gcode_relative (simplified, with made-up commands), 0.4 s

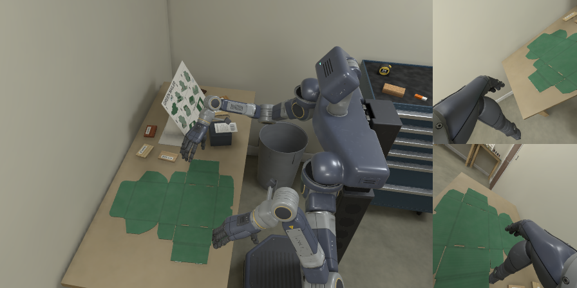R 529 -152 154, 10 16 -98, 42 89 18, 96, tips 15 -12 123, 21 106 124, 4 106 125, -13 107 122, -28 104 102. L 328 374 324, 0 0 -100, -100 0 0, 96, tips 15 12 123, 21 -106 124, 4 -106 125, -13 -107 122, -28 -104 102. Base. Camera 350 957 1241, 6 -73 -68, -99 -10 2

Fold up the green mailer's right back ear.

T1 G91 G1 X-7.9 Y-6.9 Z-4.5 A0.8 B0.9 C0.3 S96.0
